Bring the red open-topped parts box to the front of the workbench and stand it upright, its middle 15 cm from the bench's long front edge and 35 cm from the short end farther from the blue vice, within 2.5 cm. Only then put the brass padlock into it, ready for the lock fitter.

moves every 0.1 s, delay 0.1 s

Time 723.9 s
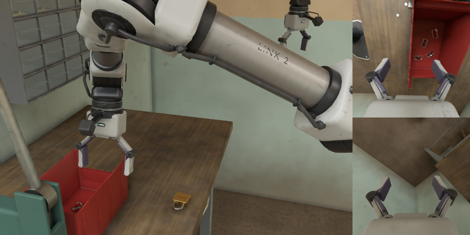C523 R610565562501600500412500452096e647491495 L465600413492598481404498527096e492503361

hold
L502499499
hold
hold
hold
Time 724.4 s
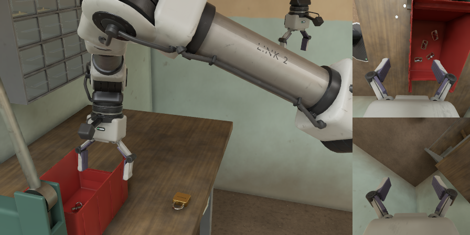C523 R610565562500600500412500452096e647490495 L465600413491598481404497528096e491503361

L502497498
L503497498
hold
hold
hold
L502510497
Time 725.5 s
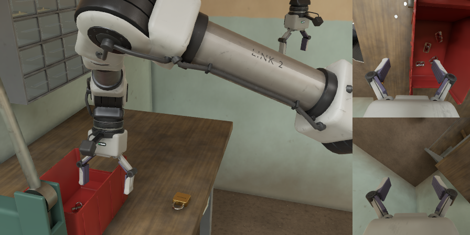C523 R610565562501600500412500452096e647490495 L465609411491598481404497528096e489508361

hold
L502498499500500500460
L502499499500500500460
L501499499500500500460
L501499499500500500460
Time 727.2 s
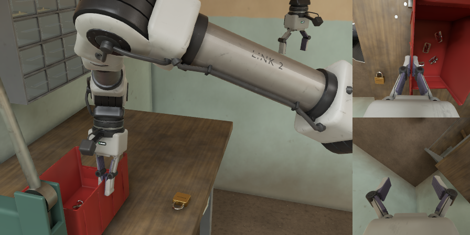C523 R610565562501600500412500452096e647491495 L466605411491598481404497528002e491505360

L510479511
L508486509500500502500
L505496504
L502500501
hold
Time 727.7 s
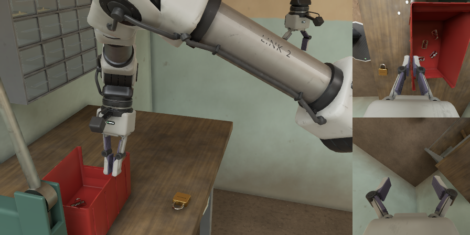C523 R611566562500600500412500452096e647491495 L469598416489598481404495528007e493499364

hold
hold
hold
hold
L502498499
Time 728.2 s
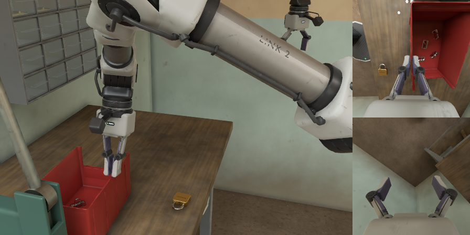C523 R611565562500600500412500452096e647491495 L469598416489598482404495528000e493499364

L502498499
hold
hold
L502499499500500500540
L502499499500500500540
L501499499500500500540
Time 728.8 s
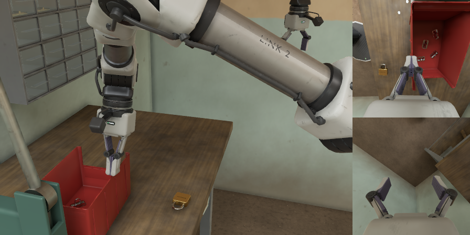C523 R610565562501600500412500452096e647490495 L469598416489598481404495528011e493499364

L501499499500500500540
L502498499500500500524
L502498499
hold
hold
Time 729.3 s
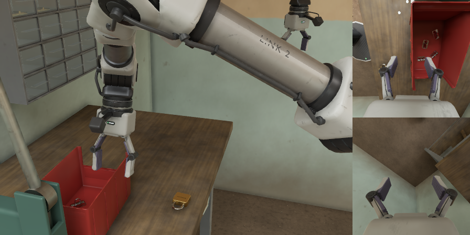C523 R610565562501600500412500452096e647490495 L469598416489598481404495528066e494499364

L501504499500499500500
L499516498500498500500
L497524497500496499500
L497525497500496499500
L498519497500497500500
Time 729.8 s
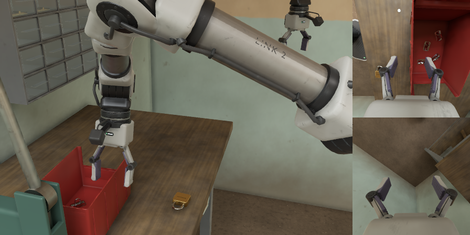C523 R610565562501600500412500452096e647491495 L467607415492598481403496524066e491503368

hold
L502500499
L502498499500500500500
L502499499500500500460
L501499499500500500460
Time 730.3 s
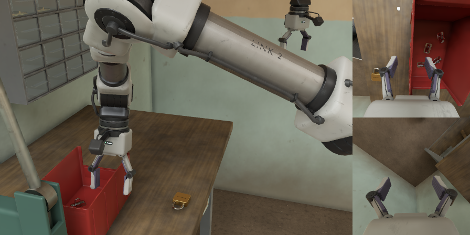C523 R611565562500600500412500452096e648490495 L467609415492598480403496523064e490504369

L501499499500500500460
L501499499500500500460
L502498499500500500475
L502498499
hold
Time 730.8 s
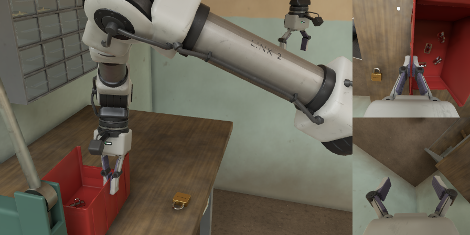C523 R610565562501600500412500452096e647490495 L467610415492598480403497523002e490504369

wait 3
L502490500
L503481501500500501500
L506475506
L509474510501500502500
L510478511
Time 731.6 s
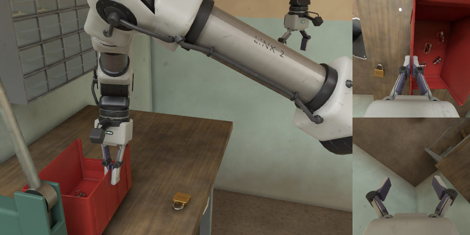C523 R610565562501600500412500452096e648490495 L469601418492598481403496523002e493499369

L509486509500500502500
L505493505
hold
hold
hold
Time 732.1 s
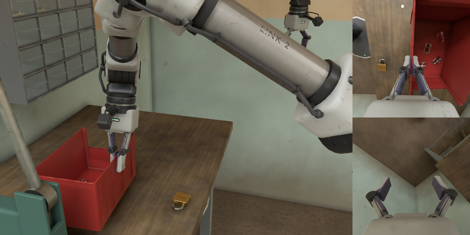C523 R610565562501600500412500452096e647490495 L471598420491598480403496523002e495496372

L502498499501500502500
hold
L504497504500504501500
L507497512500511501500
L509497518500516502500
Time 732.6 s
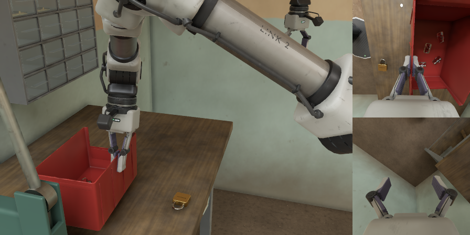C523 R610565562501600500412500452096e648490495 L472598422489598482405495530002e497494375

L510497520500518502500
L511497520500518501500
L511498519500518501500
L511498519500519501500
L510498519500519501500
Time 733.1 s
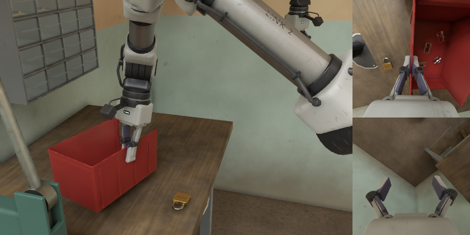C523 R610565562501600500412500452096e647490494 L476598433483598486421495561002e503488388

L510498520500518501500
L511498520501518501500
L511497520501518501500
L511497520501518500500
L510497520500519500500
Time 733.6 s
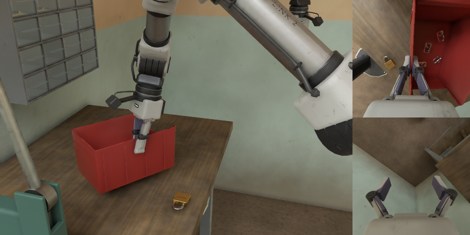C523 R610565562501600500412500452096e647490494 L481598444480598492446496584002e510485400

L510497520501519501500
L510498520501518501500
L511498520501518501500
L511498520501518501500
L511497520501518501500
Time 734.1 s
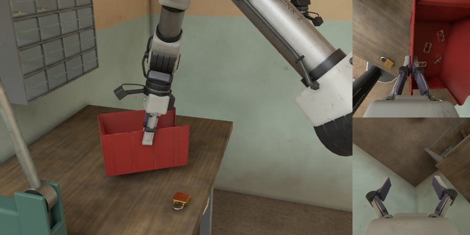C523 R610565562501600500412500452096e647490494 L486598456478598498479497598002e518484410

L510497520501518500500
L510497520501519500500
L510498520501519500500
L510498520501518500500
L510500520501517500500
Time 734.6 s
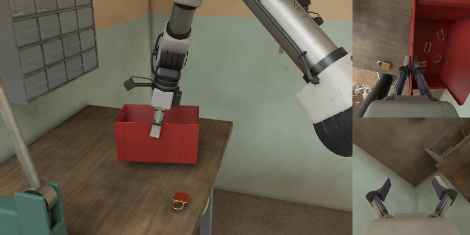C523 R610565562501600500412500452096e647490494 L491598467479598505513498599002e524484418

L511505519501515501500
L508512515502510501500
L505520508502504500500
L502522502
L501517499
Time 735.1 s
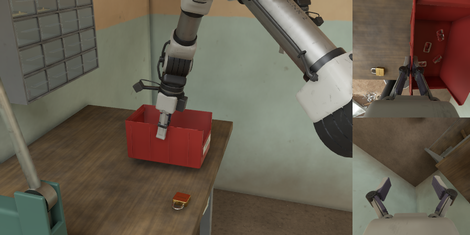C523 R611566562500600500412500452096e647490494 L494606473480598508528498596002e527488425

L501509498
hold
hold
hold
hold
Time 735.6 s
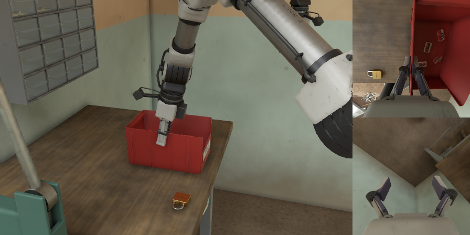C523 R611565562500600500412500452096e647490494 L494609473480598509528496596002e525491427

L501500499500501500530
hold
L501499498500500500500
hold
hold
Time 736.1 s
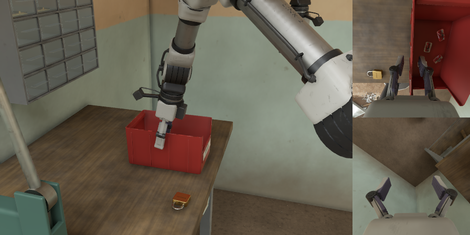C523 R611565562500600500412500452096e647490494 L494610473481598509529497596036e525491427

hold
hold
L500500499
L499500499
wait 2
L501500498
hold
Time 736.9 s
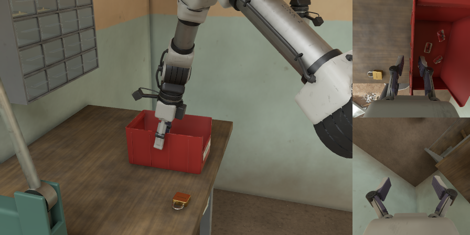C523 R611565562500600500412500452096e647490494 L494610473481598509529497596036e525492427

L501497499
L501485499
L501473499500499500503
L501467498500497499500
L502468495500494499508
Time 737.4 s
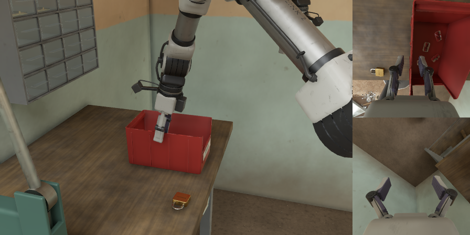C523 R611565562500600500412500452096e647490494 L494601473481598509527496596039e527486423

L504477489500490498500
L507488482500485498506
L508496477501482498500
L508500475501482497507
L508502475501482497500
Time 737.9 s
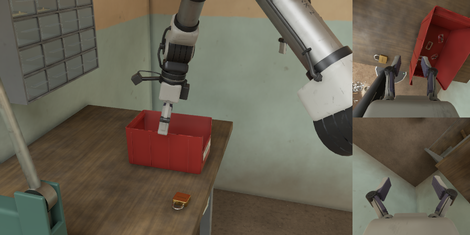C523 R611565562500600500412500452096e647490494 L497595464483598506500494600057e527480415

L509504476500482497506
L509506476500483497500
L509509476500482497507
L508511478500482498500
L507512479500482498506
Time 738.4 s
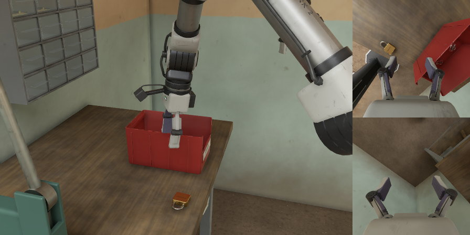C523 R611565562500600500412500452096e647490495 L501599452487599502467494594069e522479409

L507514479501482497500
L507515480501482497507
L507517481500482497500
L507518483500483498506
L507518483500482498500
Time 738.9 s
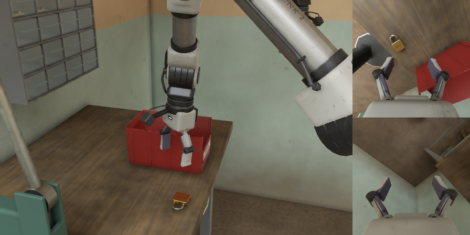C523 R610565562500600500412500452096e647490495 L504608442492600500438495578087e514484405

L506518484501482498507
L506520484501482497500
L506521486501482497500
L505522488500482498500
L504522491500482498500
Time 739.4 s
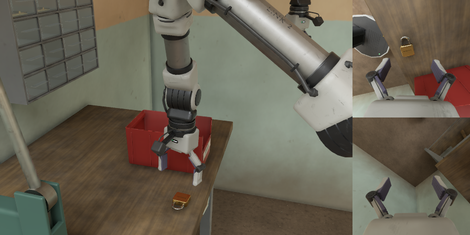C523 R610565562500600500412500452096e647490495 L507619435497600499415498553094e506492404

L503521494501483498500
L503519496501485498500
L502512497501491499500
hold
L502499499500500500500
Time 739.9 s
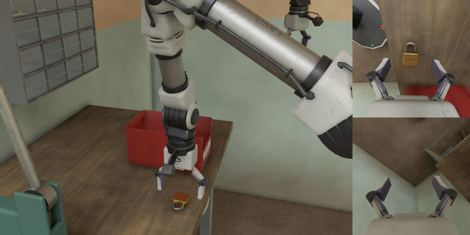C523 R610565562501600500412500452096e647490494 L507627434500600500406500534094e502499406

hold
hold
L502506500500502500500
L503511501500504500460
L504508500500504500460
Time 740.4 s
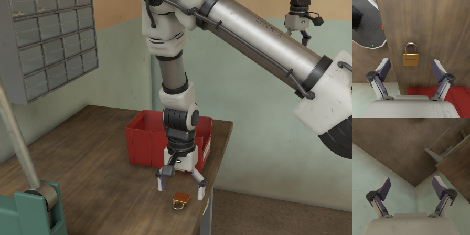C523 R611565562501600500412500452096e647490494 L508629434500600500407500537093e502501409

L503502499500502500460
L502500498500500500460
L502499498501500500460
L502499498501500500460
hold
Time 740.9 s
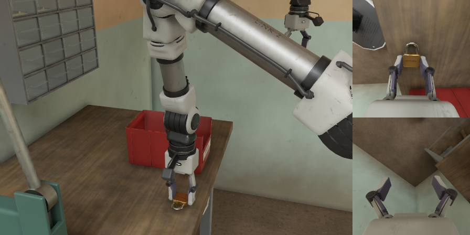C523 R610565562500600500412500452096e647490494 L508630434500600500408500539039e502501409

hold
hold
hold
L502499499500500501500
hold
hold
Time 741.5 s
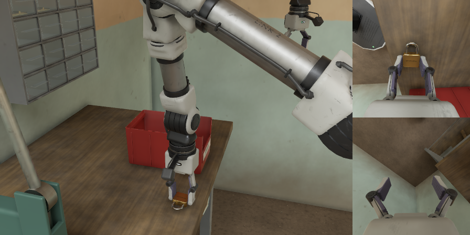C523 R610565562501600500412500452096e647490494 L508630434500600500408500539039e503501409

hold
L502488500500507500500
L502475501500514500500
L504469504500518500500
L505468508500519500500
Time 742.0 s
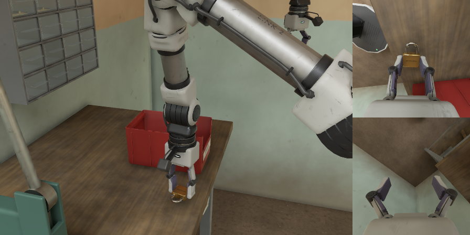C523 R610565562501600500412500452096e647490494 L508622436500600500416500554039e505495405

L505469512500520500500
L505470514500520500500
L505471515500520500500
L505472515500519500500
L505473516500519500500
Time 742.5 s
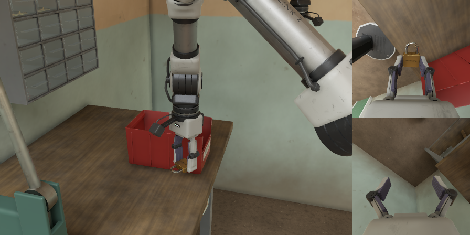C523 R610566562501600500412500452096e647490495 L510606444499600500440500580039e517482406

L506474518500520500500
L507476522500520499500
L507479525500520499500
L507485527501519500500
L508490528501519500500
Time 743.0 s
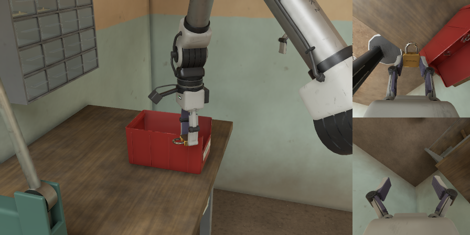C523 R611565562501600500412500452096e647490495 L513595456499600500472500596039e532476414

L508495529500520499500
L508498531500520499500
L508499531501519500500
L508500530501519500500
L507499531501520500500
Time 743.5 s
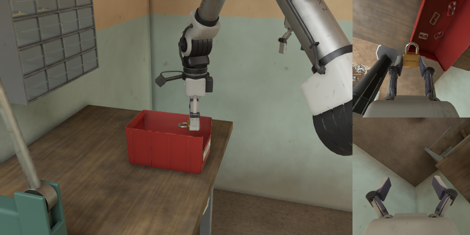C523 R611566562501600500412500452096e647490494 L517594473500600499508501600039e543480427

L507499531501520500500
L507499528501518500500
L506500524500515500500
L504500513500509499500
hold
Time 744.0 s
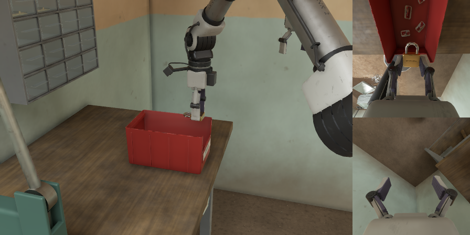C523 R611566562500600500412500452096e647490494 L521593487500600499536501593039e549485435

L500499499501501500500
hold
L500501499
L500513501500501500500
L501528503500502500500
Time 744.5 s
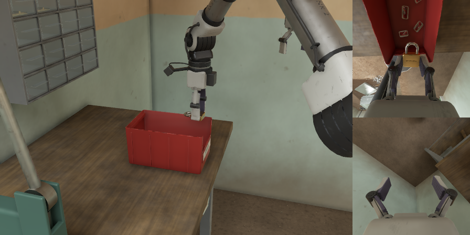C523 R611565562500600500412500452096e647490494 L521596487500600500538500593039e548487436

L501540503500502500500
L501546501
L500547499
L501545498
L501534498
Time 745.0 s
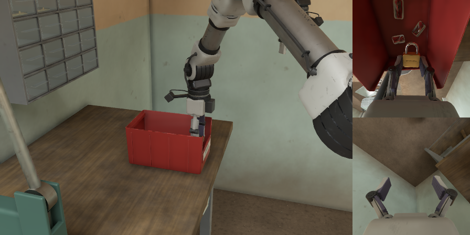C523 R611566562500600500412500452096e647490494 L521620488500600499539500592039e543502446

L501523498
L500516499
L500513499
L500506499
L501501498
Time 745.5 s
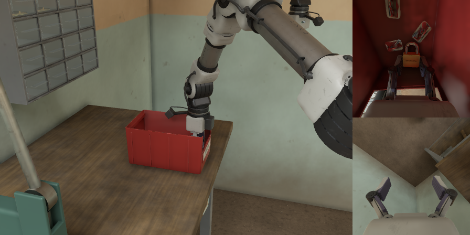C523 R611565562500600500412500452096e648490494 L521629488500600500539500592039e541509449

hold
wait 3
L500499499
L499499499
hold
hold
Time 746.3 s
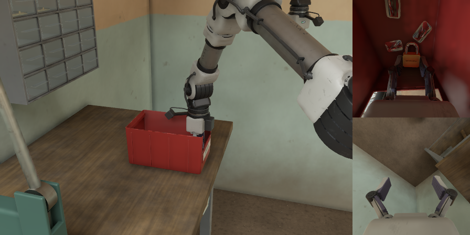C523 R611565562500600500412500452096e647490494 L520629488500600500539500592039e541509449

hold
L501499499500501500513
hold
hold
hold
L500493499
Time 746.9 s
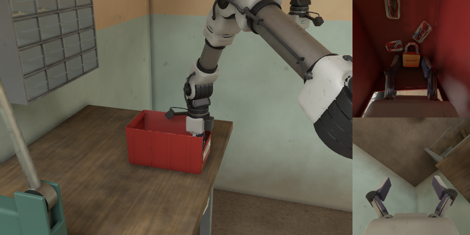C523 R611565562500600500412500452096e647490494 L521629488500600500540500592052e541509449

L500482499
L501469499
L501458499
L501453499
L501451499
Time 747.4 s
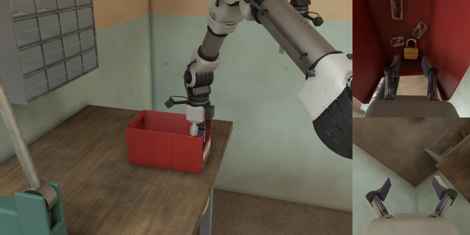C523 R611565562500600500412500452096e647490494 L520615488500600500540500592052e545497443

L500451499500500500516
L500451499
L500452499499500500531
L501454499
L501461499500500500517
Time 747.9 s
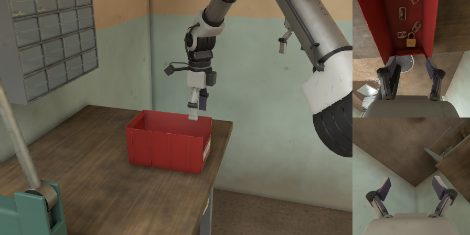C523 R611565562500600500412500452096e647490494 L521589488499600500540500592086e550482433

L500472499
L500484499
hold
hold
hold
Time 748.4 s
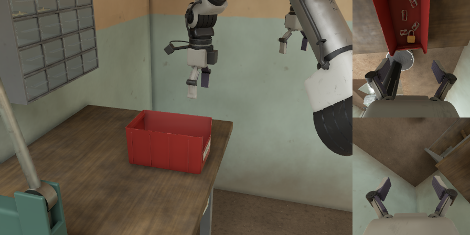C523 R611565562500600500412500452096e647490494 L521579488499600500540500592096e552479430

hold
hold
hold
hold
L500499499
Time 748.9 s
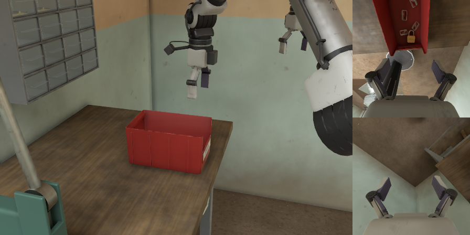C523 R611565562500600500412500452096e647490494 L521579488499600500540500592096e552479430

hold
hold
hold
hold
hold
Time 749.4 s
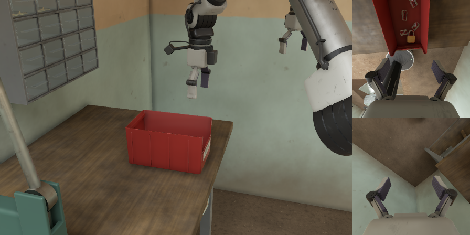C523 R611565562500600500412500452096e647490494 L521579489499600500540500592096e552479430

done
